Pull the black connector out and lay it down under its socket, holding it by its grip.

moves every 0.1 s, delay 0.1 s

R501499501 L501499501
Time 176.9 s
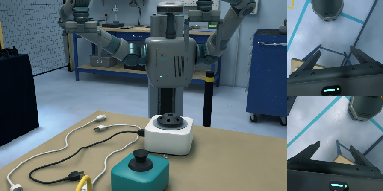C517 R440567584500600500600500506128e411525660 L570555584500600500600500506128e630505643

B502499500
B508496500
B516492500
B525487500
B533483500
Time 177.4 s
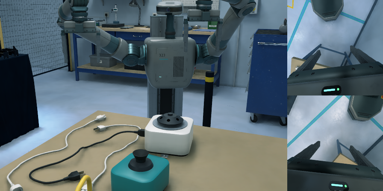C517 R438567580500600500600500506128e410525657 L568555580500600500600500507128e628505639

B540480500
B546477500
B552474500
B556472500
B559470500
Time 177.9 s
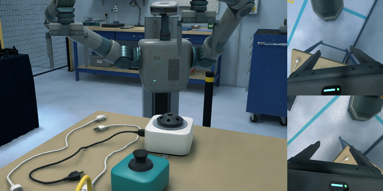C517 R428567556500600500600500506128e400525635 L558555556500600500600500507128e619505617

B561469500
R501498502 B563469500
B563469499
B562469499
B559470500
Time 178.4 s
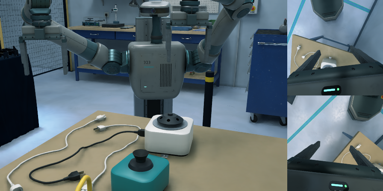C517 R414567523500600500600500506128e386525603 L544555523500600500600500506128e605505585

B555472500
B550475500
B545477500
B539481500
B531484500
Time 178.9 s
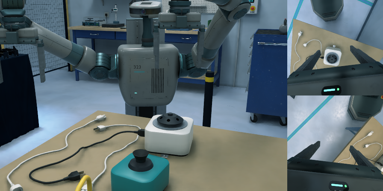C517 R402567496500600500600500506128e374525574 L532555496500600500600500506128e593505557

B523488500
B515492500
B507497500
hold
hold
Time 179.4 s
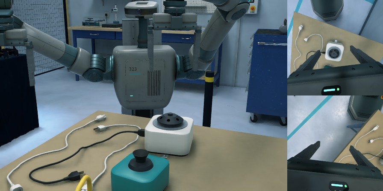C517 R398567486501600500600499506128e369525563 L528555486500600500600500506128e588504546

hold
hold
L491507495500488500485
L482513491500476500469
L474518487500467500500
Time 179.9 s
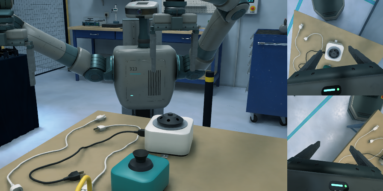C517 R398567487500600500600500506128e370525563 L527556486500600500599500513100e588505545

L471519486500465500485e466504490
L471520486500464500500e465504491
L472520486499464500484e466504492
L474519487499464500500e470510489
L476519488499465500489e475515486
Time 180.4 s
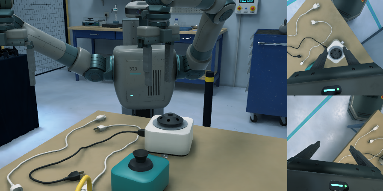C517 R398567487500600500600500506128e369525563 L515565480500600501579499561066e574506542

L475522487499466501500
L472527486499467501490
L470534485499467500500e472526480
L471537486500468500500e473531478
L480528490500477500500
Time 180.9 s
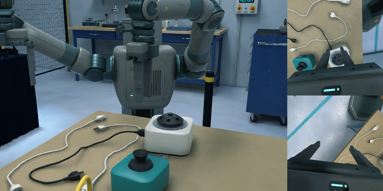C517 R398567487500600500600500506128e370525563 L503576473500600500540499592045e563512536

L491515495499487501500
hold
hold
hold
R501499501
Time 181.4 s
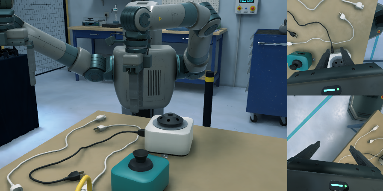C517 R398567487500600500600500506128e370525563 L499582471500600500524500597045e559518532

hold
hold
L501498502
hold
hold
hold
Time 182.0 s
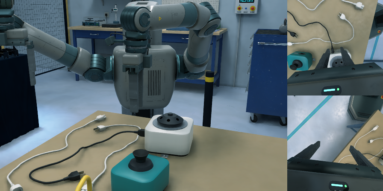C517 R398567487500600500600500506128e370525563 L499582471500600500525500597045e559518532

L504510496500501500500
L507521492
L510532488
L510533488501501500500
L508530490
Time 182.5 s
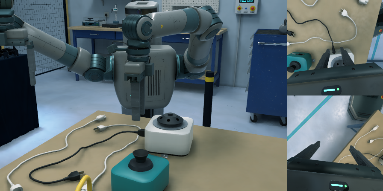C517 R398567487500600500600500506128e370525563 L501589468500600500526500597045e560521530

L505525494500501500500
L504522498
L503519500e500507496
L502513501
hold
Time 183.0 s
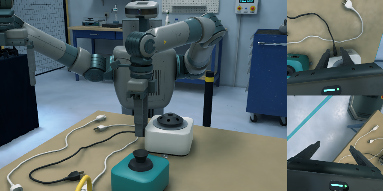C517 R398567487500600500600500506128e370525563 L503600466500600501526499596045e563526527

hold
L501499501500500500460
L501498501500500500460
L501499501500500500460
L501499501500500500487
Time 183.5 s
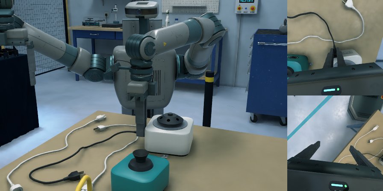C517 R398567487500600500600500506128e370525563 L503601466500600501526499596012e562526527

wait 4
L502499502
hold
hold
hold
L497499503
L493499504
L489499505
L485498507
L481498508
L480498508
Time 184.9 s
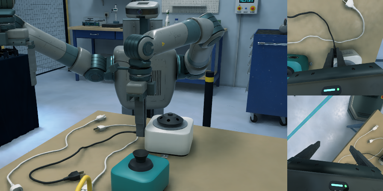C517 R399567486500600500600500506128e370525563 L502601466502600500526500597012e561527527

L483498508
hold
hold
hold
hold
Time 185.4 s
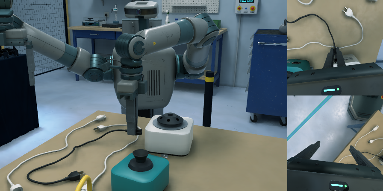C517 R397567487501600500600499506128e369525563 L496601468501600500527499596012e558527527

L500499501
L500500500
L499503495
L499508489
L498511485
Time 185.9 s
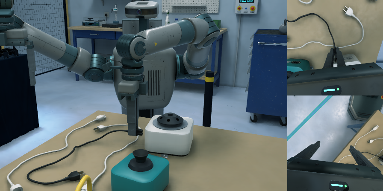C517 R398567487500600500600500506128e370525563 L496601467500600501527499596012e557527526

L498513484
L498511487
L499510491
L500509496
L500508499
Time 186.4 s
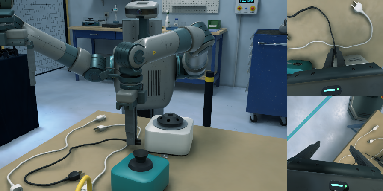C517 R398567487500600500600500506128e370525563 L495606461500600501527499596012e553534523

L501506501
L501502501
hold
hold
hold
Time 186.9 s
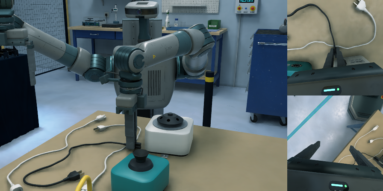C517 R398567487500600500600500506128e370525563 L495609460500600501527499596012e553536523

hold
hold
L501499501500500500522
hold
hold
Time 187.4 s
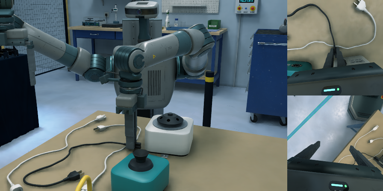C517 R398567487500600500600500506128e370525563 L495609460500600501527499596020e553536523

hold
L501497502
L501487502e494496503
L500473502
L497457502
L492447504
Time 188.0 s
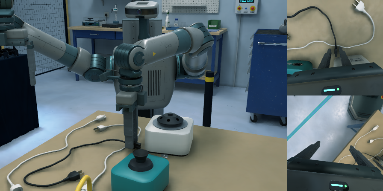C517 R398567487500600500600500506128e370525563 L495606460500600501526499596034e552534524

L489441505
L487441506
L490457505
L495477504
hold
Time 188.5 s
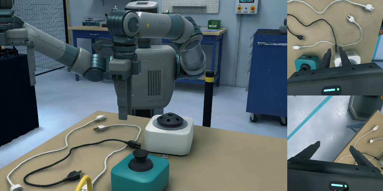C517 R398567487500600500600500506128e370525563 L490583462500600501527499596034e542530528

hold
L502499502
hold
hold
hold
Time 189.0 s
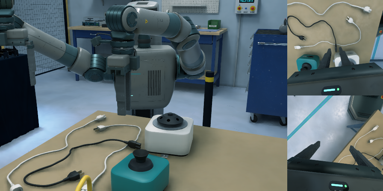C517 R398567487500600500600500506128e370525563 L490581462500600501527499596034e541530529

hold
hold
hold
hold
hold
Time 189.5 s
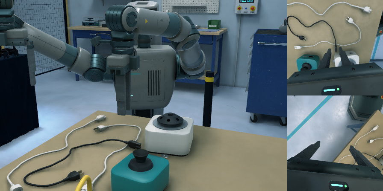C517 R398567487500600500600500506128e370525563 L490581462500600501527499596034e541530529

hold
hold
hold
hold
hold
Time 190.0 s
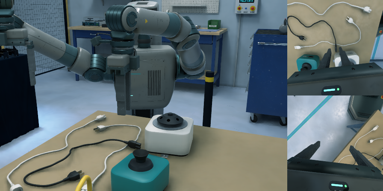C517 R398567487500600500600500506128e370525563 L490581462500600501527499596034e541530529

done
